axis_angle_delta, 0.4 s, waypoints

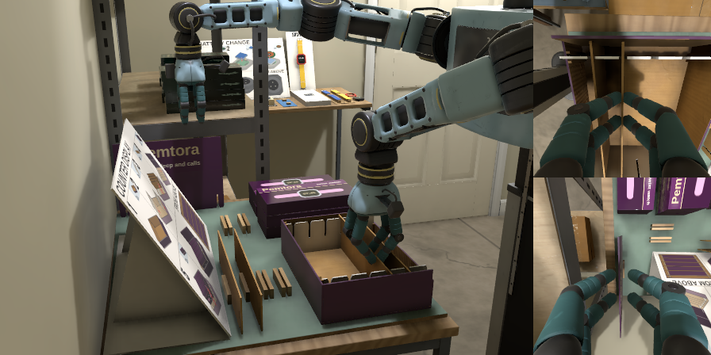R 628 -344 242, 0 0 -100, 2 100 0, 15, tips 19 -16 131, 19 15 130, -19 15 131, -19 -15 131. L 373 105 81, -1 0 -100, 100 -2 0, 0, tips 19 8 130, 19 -7 130, -19 -7 131, -19 8 131. Base. Camera 750 890 525, -22 -92 -34, -97 24 -2

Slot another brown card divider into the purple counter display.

right position: 0.0 0.0 0.0; gripper: 1.5; thumb: 0.0 0.0 0.0; index: 0.0 0.0 0.0; middle: 0.0 0.1 0.0; ring: 0.0 0.0 0.0
left position: 1.1 -0.1 3.9; gripper: 1.0; thumb: 0.0 0.5 0.0; index: 0.0 -0.5 0.0; middle: 0.0 -0.5 0.0; ring: 0.0 0.5 0.0
base: 0.0 0.0 0.0
